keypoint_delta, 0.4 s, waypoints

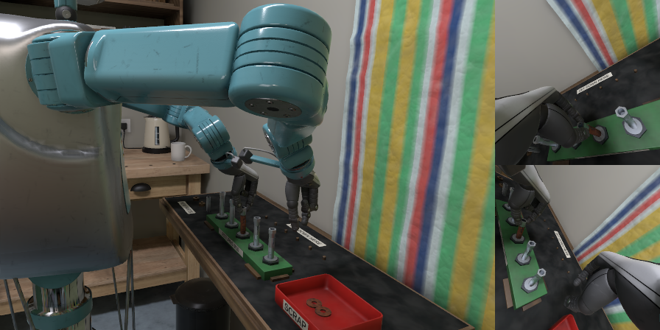R 121 276 738, 1 100 0, 57 -1 82, 13, tips 15 27 125, 15 67 126, 7 43 74. L 2 309 916, 0 100 0, -67 0 -75, 4, tips 15 -32 124, 16 -59 125, 7 -45 62. Base. Camera 422, 1 21 98, 100 -4 0

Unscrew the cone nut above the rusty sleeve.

R500500500497500496503500503t500500500i500500500m500500500 L500500500495500498504500501t500501500i500499500m500500500 B500500500
